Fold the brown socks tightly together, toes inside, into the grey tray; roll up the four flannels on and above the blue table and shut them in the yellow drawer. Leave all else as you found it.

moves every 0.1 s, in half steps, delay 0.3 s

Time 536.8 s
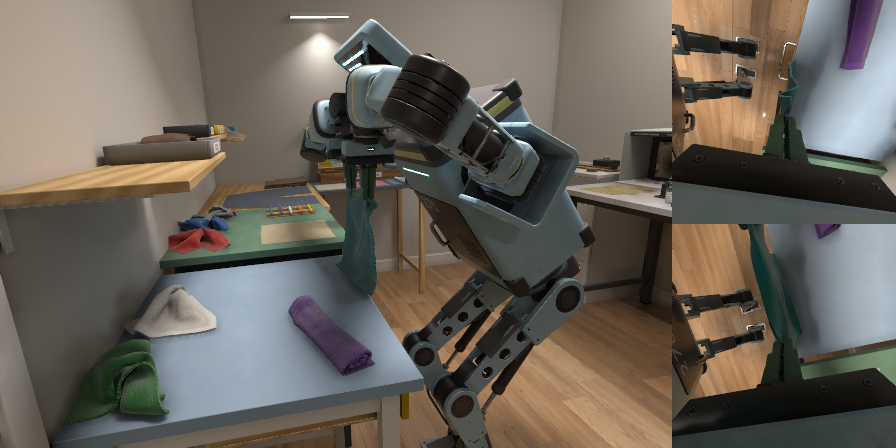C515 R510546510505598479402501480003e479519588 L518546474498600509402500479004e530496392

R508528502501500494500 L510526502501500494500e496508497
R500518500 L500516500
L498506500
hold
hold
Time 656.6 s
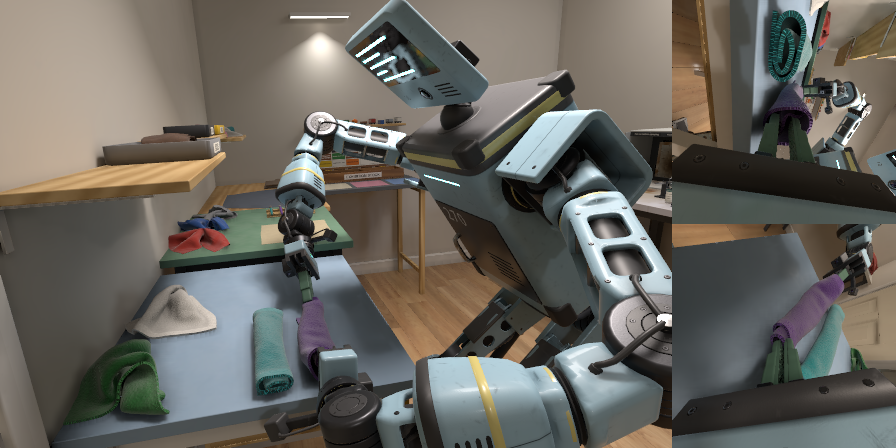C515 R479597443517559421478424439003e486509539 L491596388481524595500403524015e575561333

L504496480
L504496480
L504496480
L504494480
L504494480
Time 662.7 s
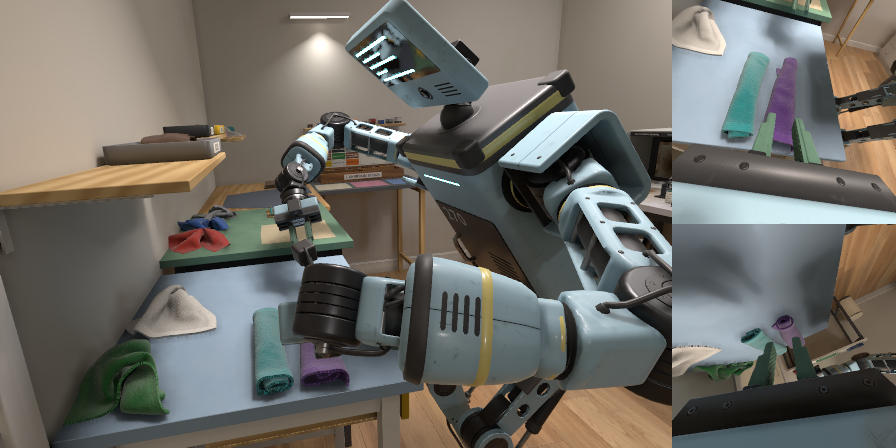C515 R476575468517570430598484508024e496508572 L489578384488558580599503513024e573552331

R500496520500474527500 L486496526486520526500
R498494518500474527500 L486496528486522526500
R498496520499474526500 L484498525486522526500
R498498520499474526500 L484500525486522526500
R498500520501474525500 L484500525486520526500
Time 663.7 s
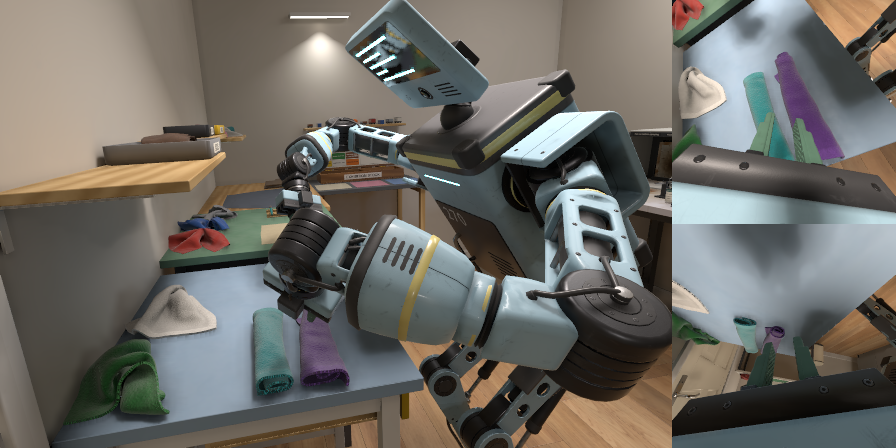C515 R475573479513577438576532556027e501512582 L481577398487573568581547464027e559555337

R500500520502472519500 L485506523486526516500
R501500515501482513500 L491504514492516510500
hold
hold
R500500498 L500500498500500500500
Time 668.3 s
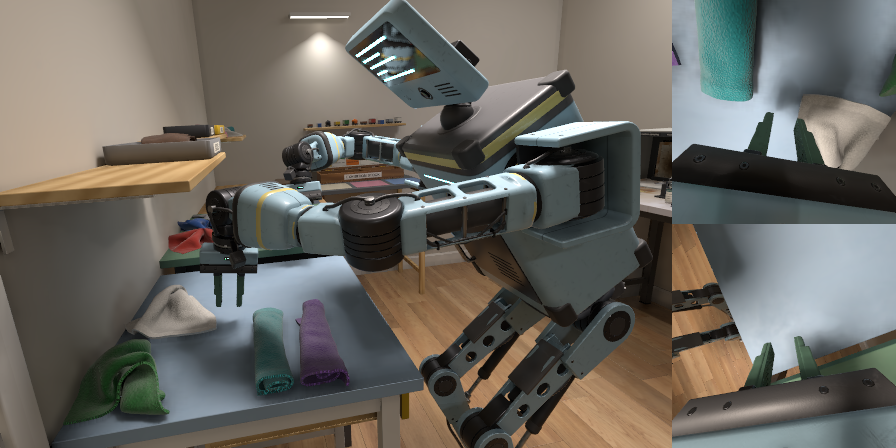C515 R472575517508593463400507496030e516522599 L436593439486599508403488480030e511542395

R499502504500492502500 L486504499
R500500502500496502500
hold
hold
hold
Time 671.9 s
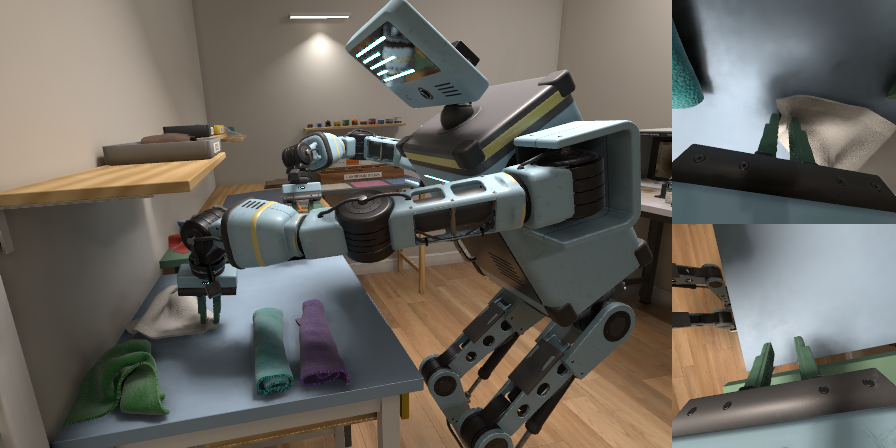C515 R472576519508593463402500480030e517522600 L426601439484596521403488480015e510544408

L496504499500500500497
L496504499
L496502499
hold
L498504500
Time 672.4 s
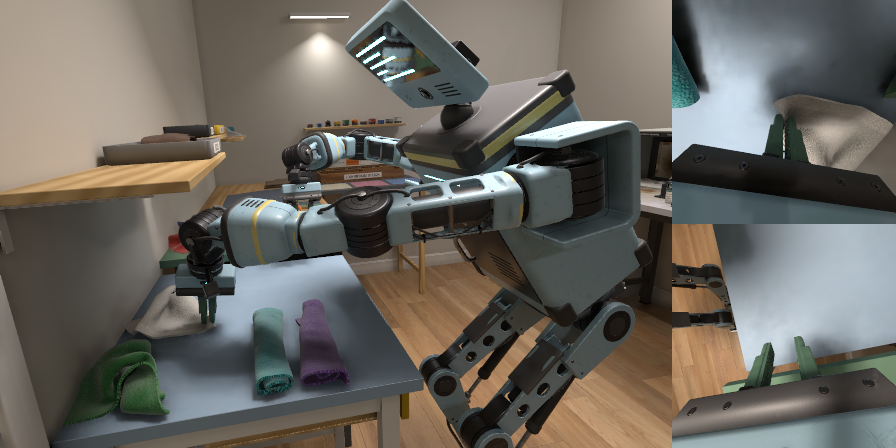C515 R472576519508593463402500480030e517522600 L425601438484596521403488480005e510543411

L500504500
hold
hold
hold
hold
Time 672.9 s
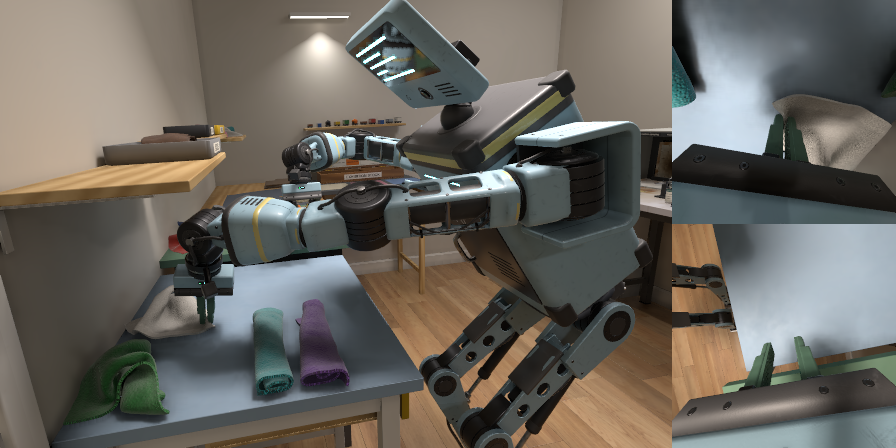C515 R472576519508593463402500480030e517522600 L425601438483596521403488480005e509542414

L501498506500500502500
L505492513499500504500
L511488517499500506500
L515480524498500510500
L520472533497500514500
L524470540497500514490
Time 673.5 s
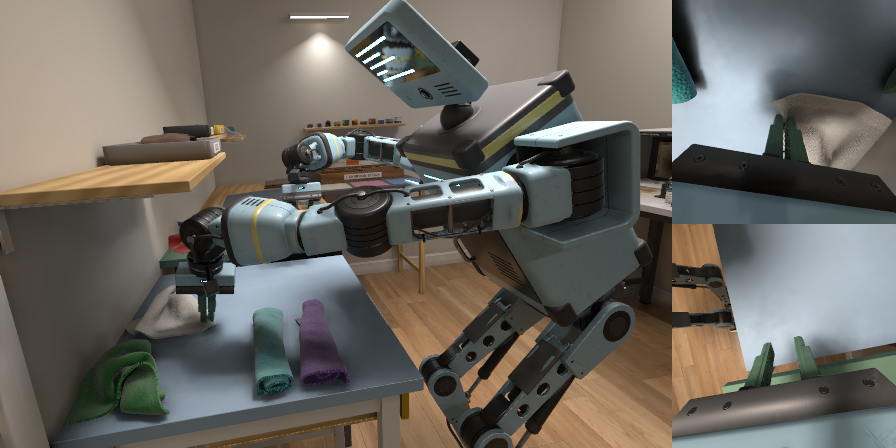C515 R472576519508593463402500480030e517522600 L425601440482596521403486480005e510543409

L528470543497500514500
L529472545497500514500
L529474545499502512500
L529474545498502510500
L531474545498500510500
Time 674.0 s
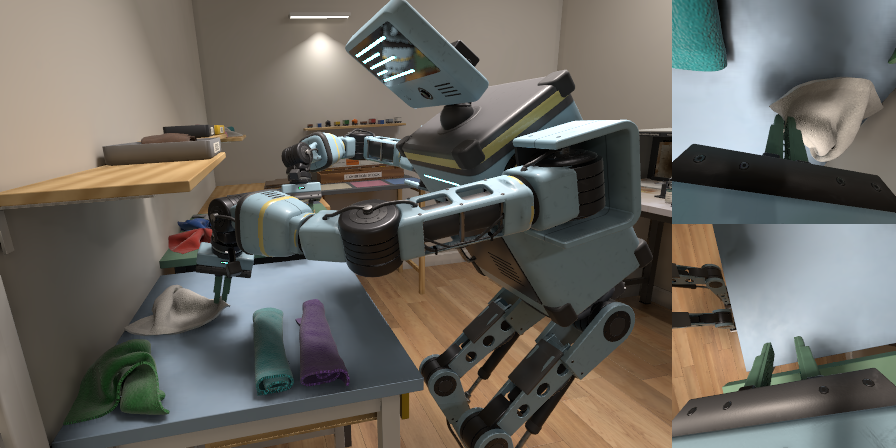C515 R472576519508593463402500480030e517522600 L431594449471594518405474480004e511546396

L531472545498500512500
L532472542498500512500e498486498
L535468536498500510500
L538464531
L539462527
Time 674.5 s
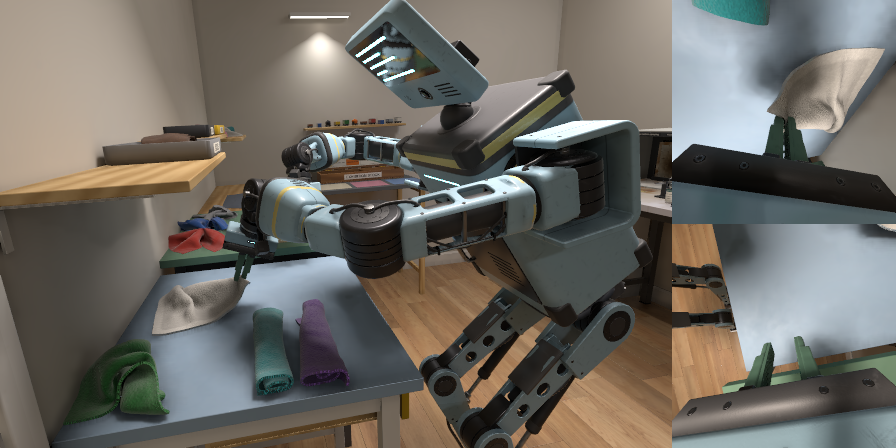C515 R472576519508593463402500480030e517522600 L439586461461591516409464481004e511546394

L538460524500502498500
L538460522501502496500
L541458521501500494500
L539456518
L538454514501500496500
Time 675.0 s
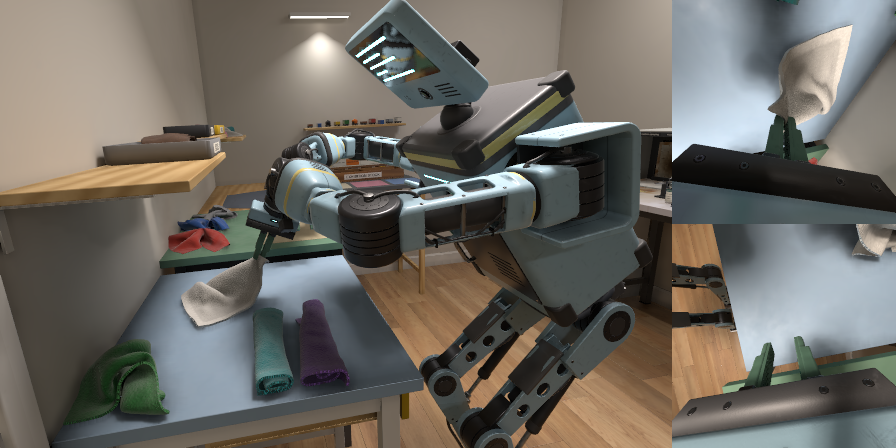C515 R472576519508593463402500480030e517523600 L450577469457589516410460482004e511541394

L539454510501500494500
L537454508
L538452504501500494500e501472496
L539450500502500492500e501470494
L536450495502500490500e501472494
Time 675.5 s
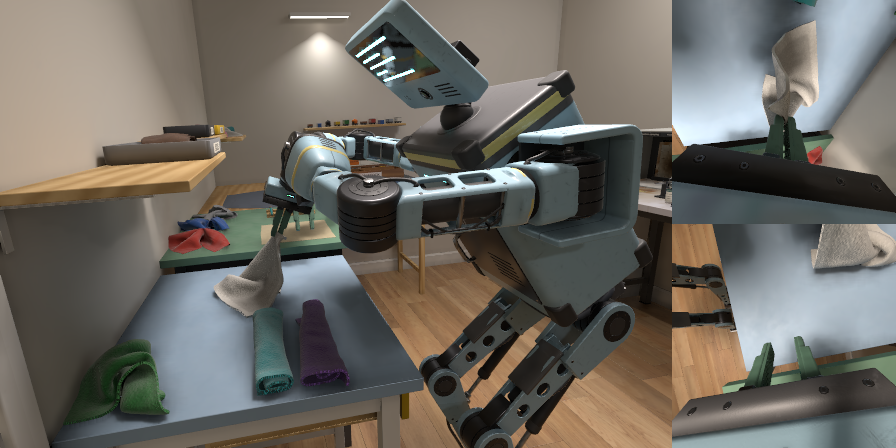C515 R472576519508593463402500480030e517523600 L460564474462591516408465481004e510535396

L536452493502500490500
L535450491502502490500
L535450489502500490500
L533448489502500490500e507456487
L531450488501500488500e510446484
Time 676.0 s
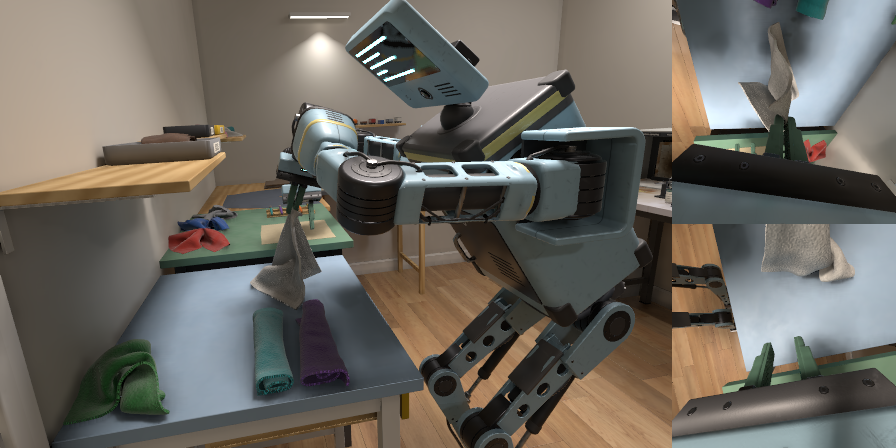C515 R472576519508593463402500480030e517522600 L472550473468593518406472481004e510527394

Re502498500 L532448486501500488500e512444484
L530450484502500488500e514450481
L525448479502500488500e514458481
L522450472503500486500e517456479
L518460473502500488500e515468479
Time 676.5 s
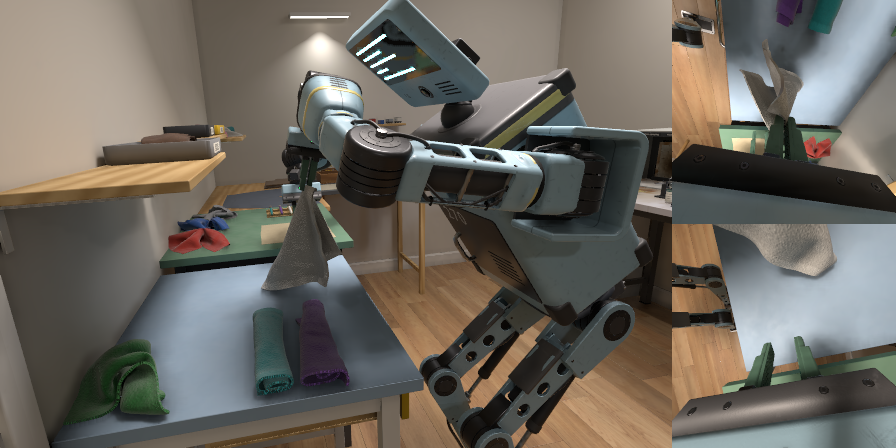C515 R472576519508593463402501480030e517522600 L480537470477595519404480480004e512516392

Re498508500 L512470480502500490500e511478486
L506484489e506490493
L501496496
L500500500500500498500
hold
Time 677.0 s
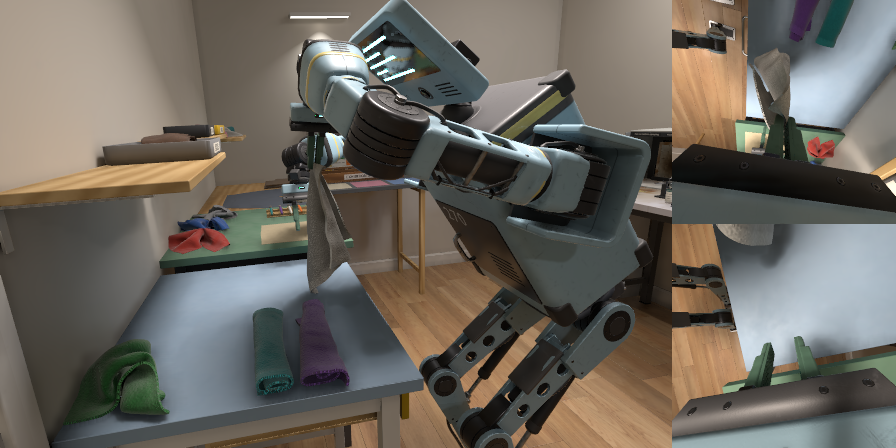C515 R472576519508593463402500480030e517522600 L485525464486597522403491480004e516506387

hold
hold
hold
hold
hold
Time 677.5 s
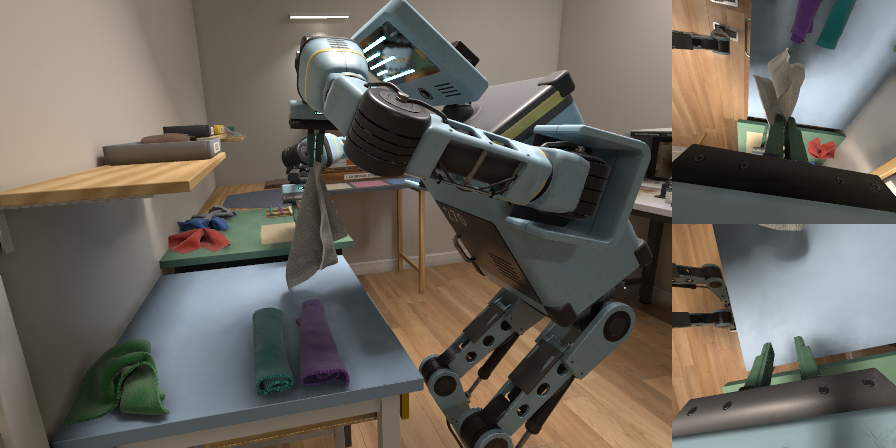C515 R472576519508593463402500480030e517523600 L485524463487597522402492480004e516506386

hold
hold
hold
hold
hold
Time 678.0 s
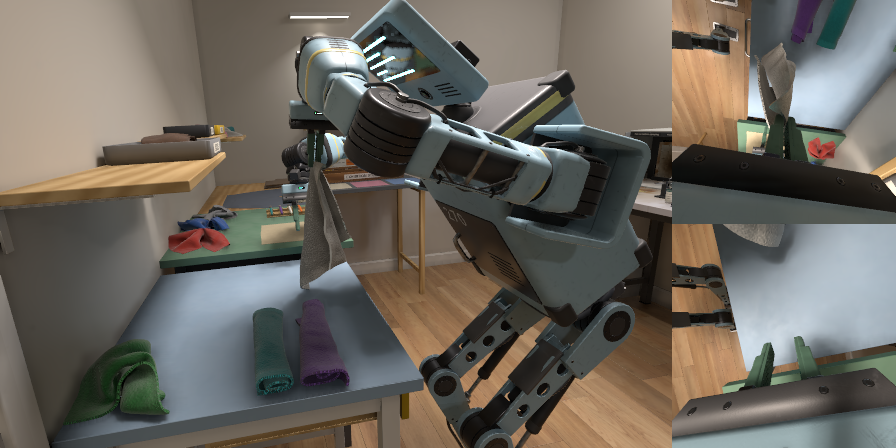C515 R472576519508593463402500480030e517522600 L485525463487597522402492480004e516506386

hold
hold
hold
hold
hold
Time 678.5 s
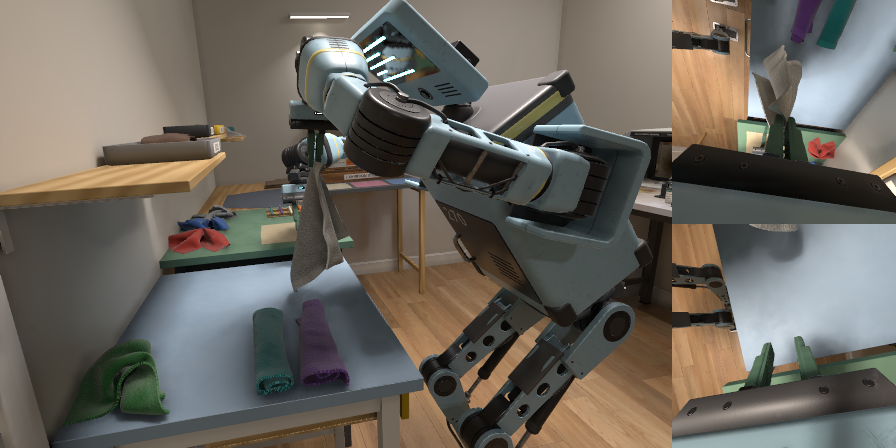C515 R472576519508593463402500480030e517522600 L485525463487597522402492480004e516506386

hold
hold
hold
hold
hold
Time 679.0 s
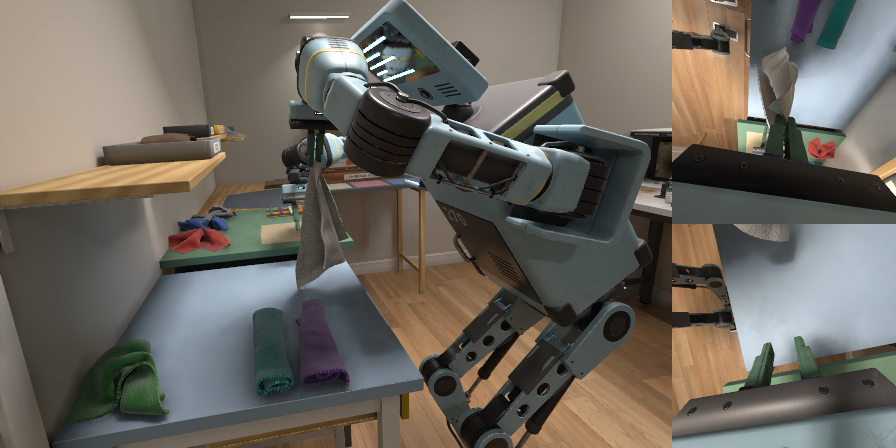C515 R472576519508593463402500480030e517522600 L485525463487597522402492480004e516506386

hold
hold
hold
hold
hold
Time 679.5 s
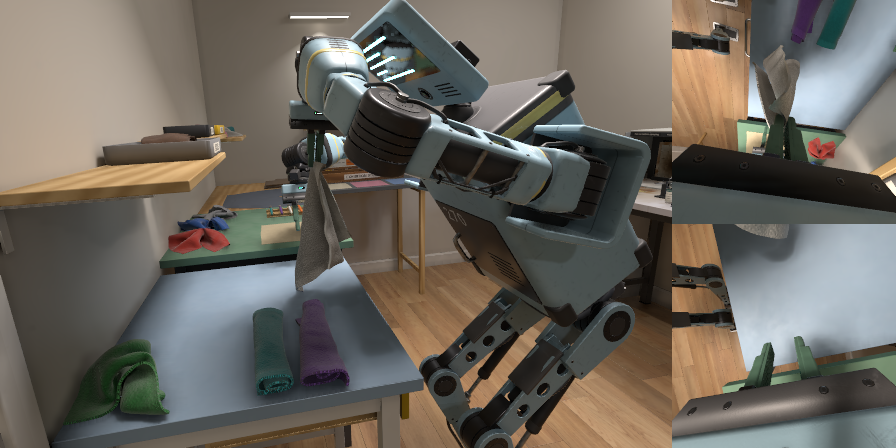C515 R472576519508593463402500480030e517522600 L485525463487597522402492480004e516506386

hold
hold
hold
hold
hold
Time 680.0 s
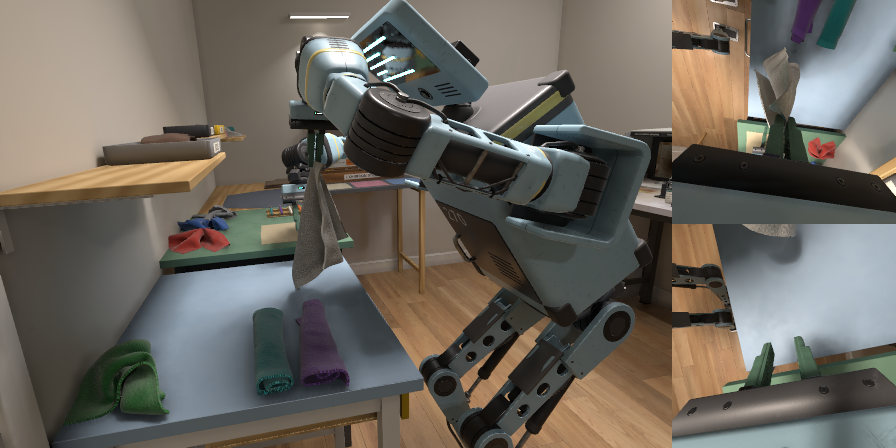C515 R472576519508593463402500480030e517522600 L485525463487597522402492480004e516506386

hold
hold
hold
hold
hold
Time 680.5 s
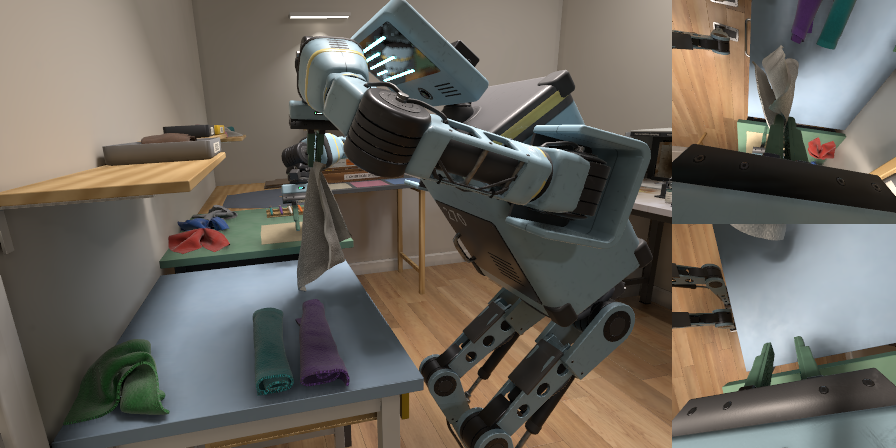C515 R472576519508593463402500480030e517522600 L485525463487597522402492480004e516506386

hold
hold
hold
hold
hold
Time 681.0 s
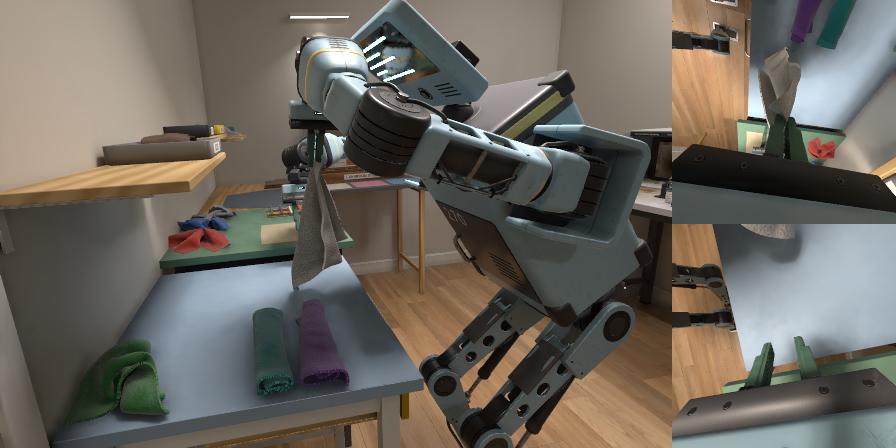C515 R472576519508593463402500480030e517522600 L485525463487597522402492480004e516506386

hold
hold
hold
hold
hold
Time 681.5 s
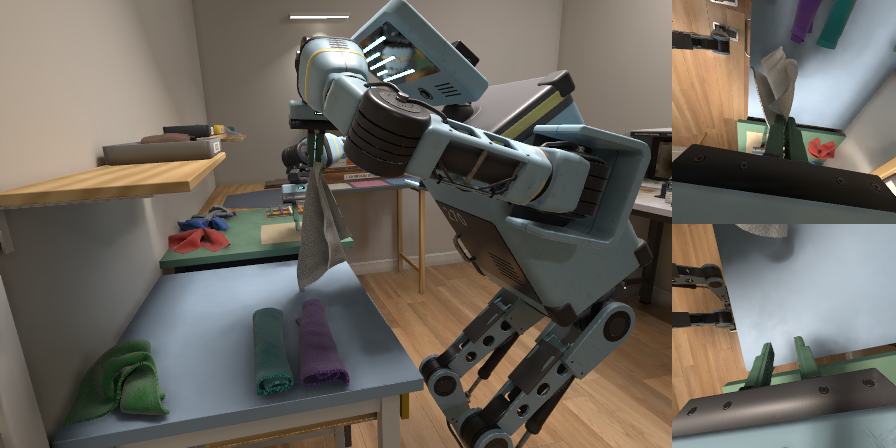C515 R472576519508593463402500480030e517522600 L485525463487597522402492480004e516506386

hold
hold
hold
hold
hold
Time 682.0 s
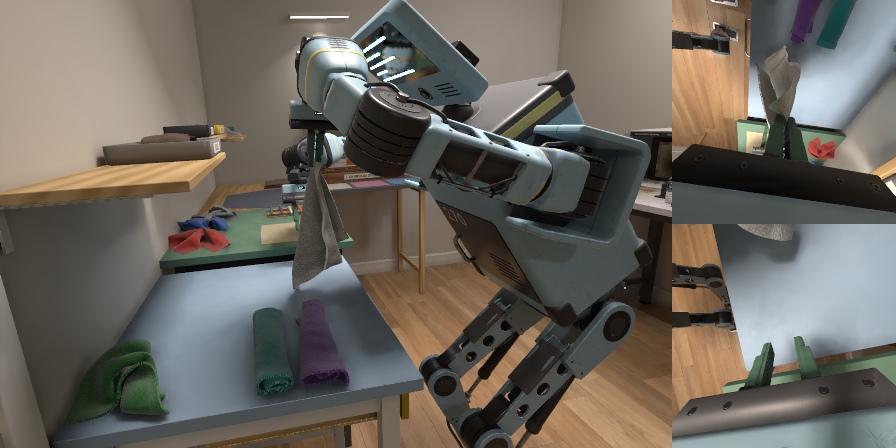C515 R472576519508593463402500480030e517522600 L485525463487597522402492480004e516506386

hold
hold
hold
hold
hold
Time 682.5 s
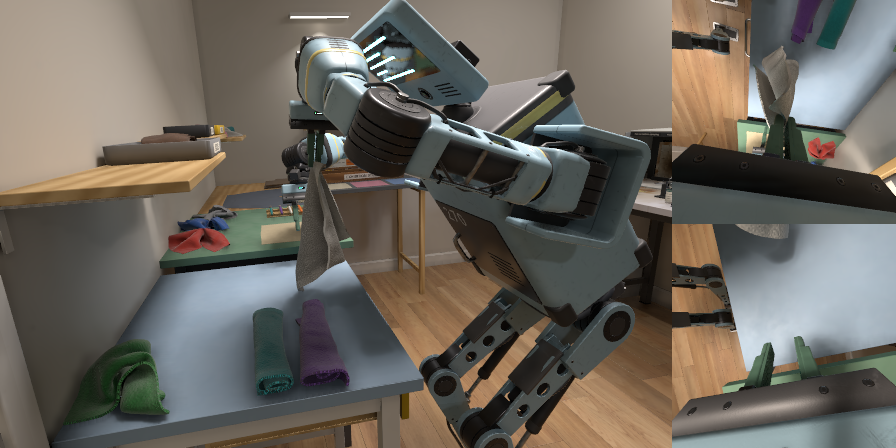C515 R472576519508593463402500480030e517522600 L485525463487597522402492480004e516506386

hold
hold
hold
hold
hold
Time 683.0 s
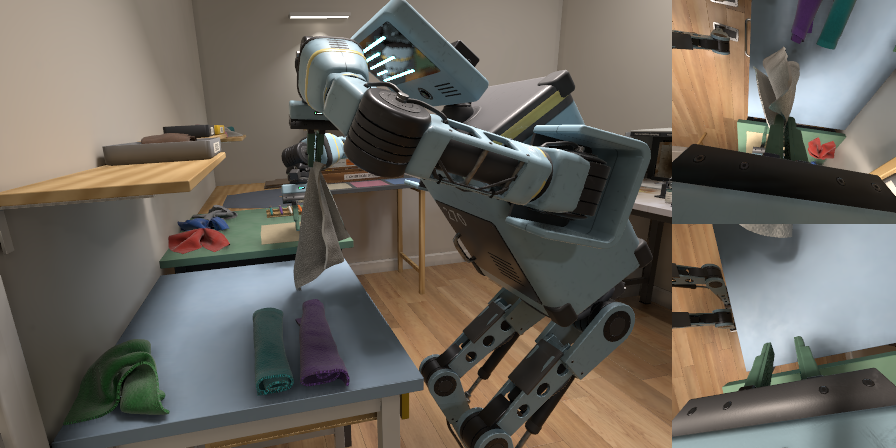C515 R472576519508593463402500480030e517522600 L485525463487597522402492480004e516506386

hold
hold
hold
hold
hold
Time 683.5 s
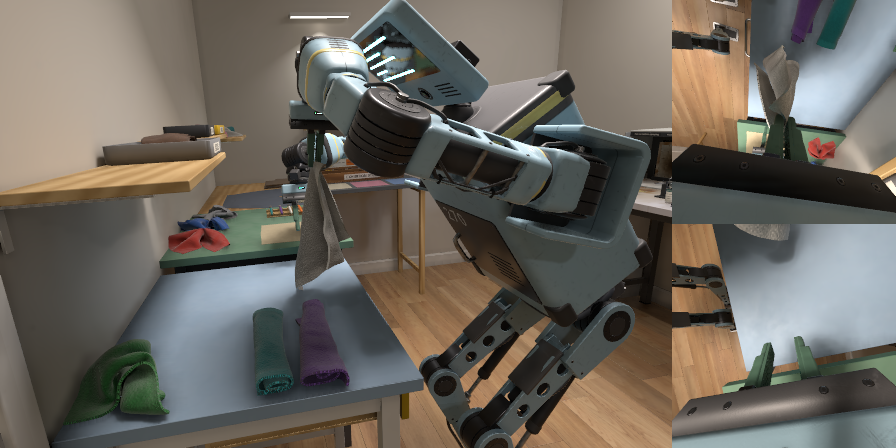C515 R472576519508593463402500480030e517522600 L485525463487597522402492480004e516506386

hold
hold
hold
hold
hold
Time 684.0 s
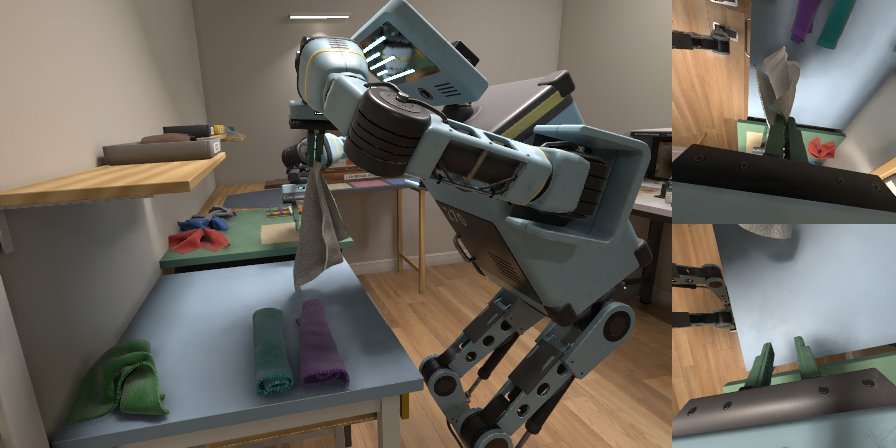C515 R472576519508593463402500480030e517522600 L485525463487597522402492480004e516506386

hold
hold
hold
hold
hold
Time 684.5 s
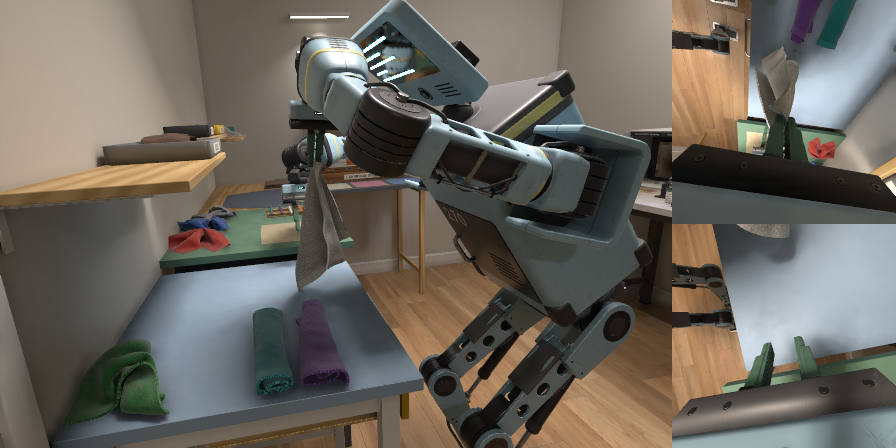C515 R472576519508593463402500480030e517522600 L485525463487597522402492480004e516506386

hold
hold
hold
hold
hold
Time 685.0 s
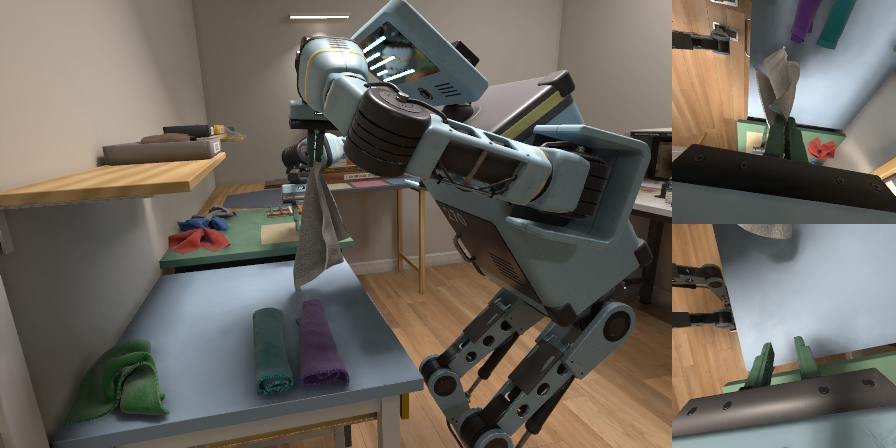C515 R472576519508593463402500480030e517522600 L485525463487597522402492480004e516506386

hold
hold
hold
hold
R502496498496502499500 L498500500500496500500
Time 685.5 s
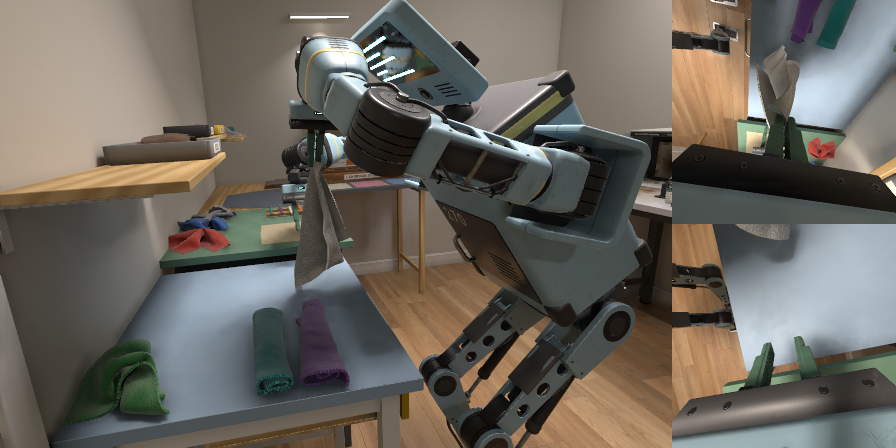C515 R472576519508593463402500480030e517522600 L485525463487597522402492480004e516506386

R503492497492506498503 L496500501500490500500
R505486495486510497500 L495500503500482500500
R508482493482512496500 L493500505500478498500
R508482493480514496500 L491500504500476498500
R506482493480514496500 L491500504500474500500
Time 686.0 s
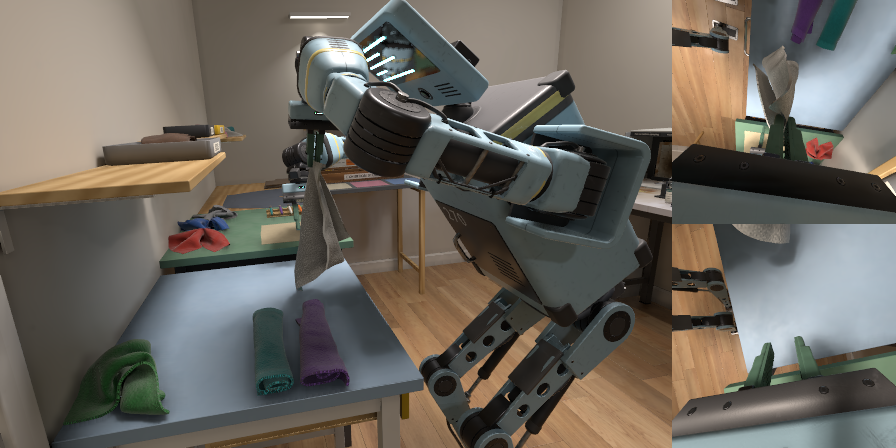C515 R472575519508591460402500482033e518523600 L485525463486597521403492476004e516506387

R506482491480512496500 L491498504500474500500
R506482489481512494503 L491498504500476500500
R504482489481514494500 L491500504500476500500
R504482489480514496500 L491500504500474500500
R504482491480514496500 L491500502500474500500
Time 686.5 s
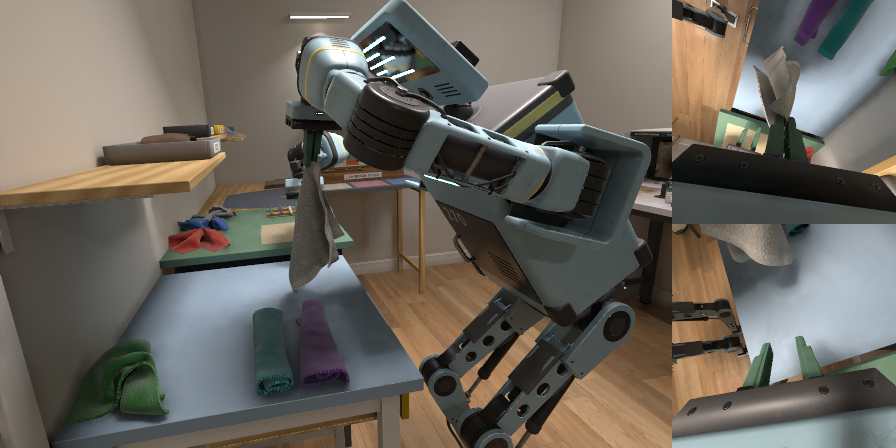C515 R474569517505582443400503495033e525526605 L482524464482597517412492453004e516503389

R504482489480514496500 L491500502500476500500
R504482489480514496500 L491500504500476500500
R504482489480512496503 L491500504500474500500
R504482489482512496500 L491500504500474500500
R502484488482512496500 L491500502500476500500
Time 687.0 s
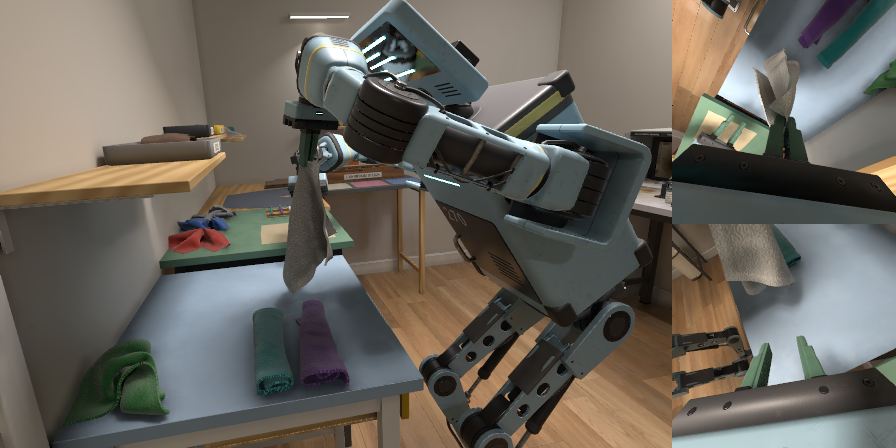C515 R475565514500571430400507507036e530528608 L480525465479597513424492436004e516502392

R502484488484510497500 L491500502500476502500e504486509
R503484486486508497500 L491498504500474500500
R504484482486508497500 L493498505500476500500
R502484482486510497503 L491500504500476500500
R502484480488510498500 L491500502500474500500
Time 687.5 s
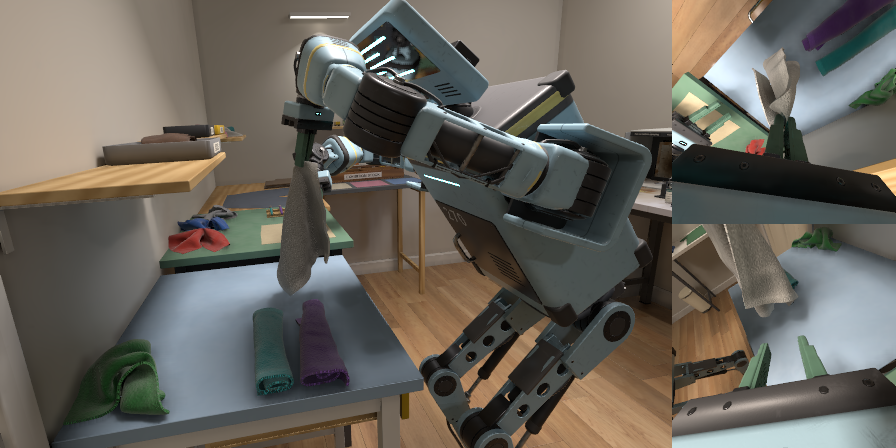C515 R476560511494559419402513516039e535529610 L478525466476597508441492420004e516500395

R503484478488508498500 L491500502500474500500
R501486476486508497500 L491500504500476500500
R501486476486510497500 L491500504500476500500
R501486476488510498500 L491500504500476500500
R500486473488508498500 L493500505500476500500
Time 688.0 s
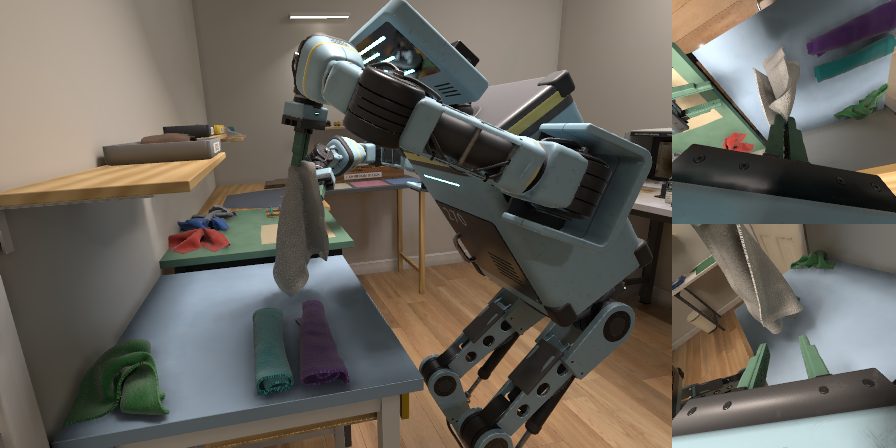C515 R477555505488548413404518523042e535530610 L475524467475597501463492407004e517497400

R500486471486508497503 L491500502500474500500
R500486471486508497500 L491500502500476500500
R501488478490508498500 L493500503500480500500
R501492484492506498500 L495500503500486502500
R500496492
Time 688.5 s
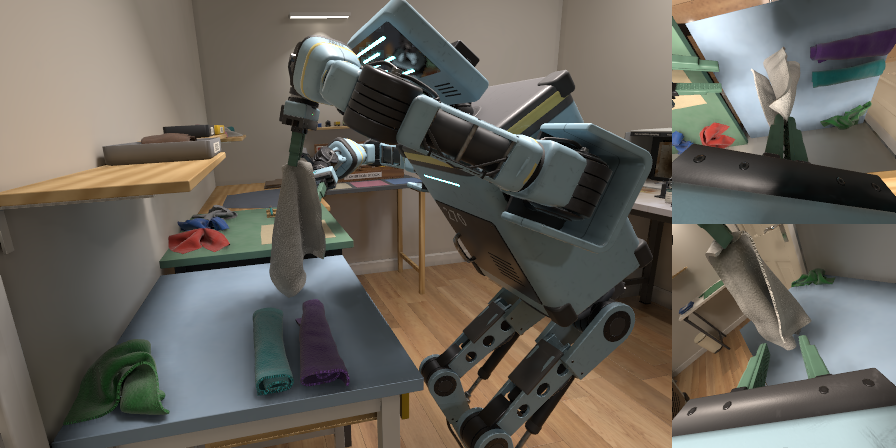C515 R477552498482538409407523528043e534530610 L473524468476597496484492402004e517496404

L500500500500498500500
hold
R500500500
hold
hold
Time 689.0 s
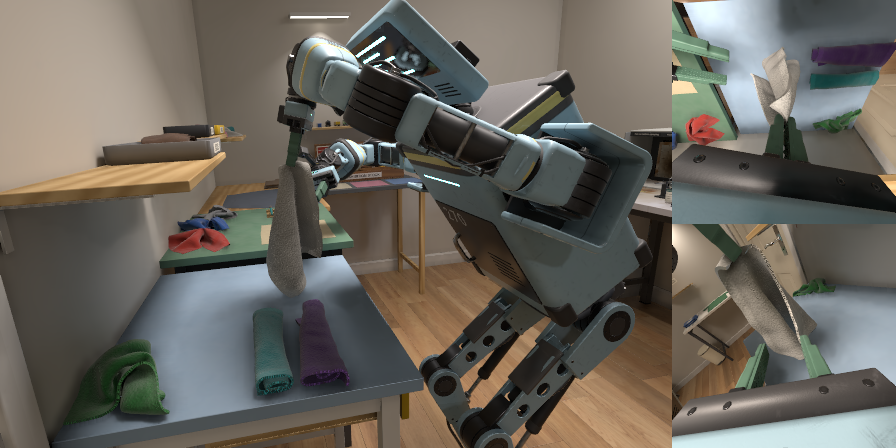C515 R477550495479533408409526531045e533530609 L472525469476597493494492401004e517496406

hold
hold
R497502495500500500497
R492504488502502500494
R487506483503502503500e476488489
